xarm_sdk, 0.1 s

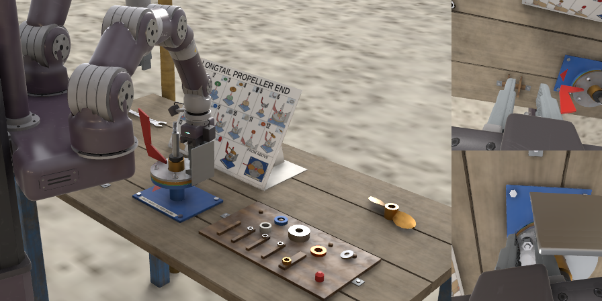R 427 120 106, 0 0 -100, -87 -49 0, 23. L 401 414 307, 0 0 -100, 26 -96 0, 30. Base. Camera -368 -1420 945, 45 79 -42, 87 -50 0
right.set_servo_cartesian([426.6, 119.9, 105.6, 179.9, 0.2, -61.0])
right.set_gripper_position(204)
left.set_servo_cartesian([401.2, 413.8, 307.2, -180.0, -0.1, 15.2])
left.set_gripper_position(273)
base.move(0.0, 0.0, 0.0)

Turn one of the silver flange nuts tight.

right.set_servo_cartesian([428.9, 121.3, 105.6, 179.8, 0.2, -31.0])
right.set_gripper_position(258)
left.set_servo_cartesian([401.3, 414.0, 307.1, -180.0, -0.1, 15.2])
